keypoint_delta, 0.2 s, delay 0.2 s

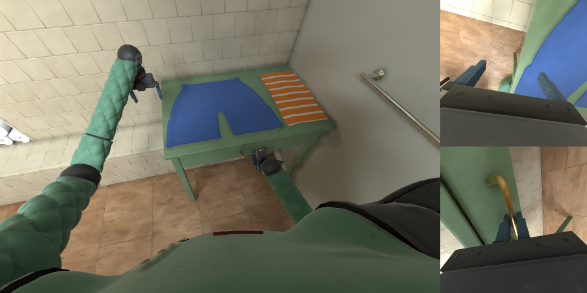R 189 806 488, -16 67 73, 14 75 -65, 13. L -359 571 676, 0 100 0, 98 0 21, 110. Base. Camera 1534, 0 83 56, 100 0 0

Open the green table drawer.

R502499496501510491497491507 L500500500 B500500500
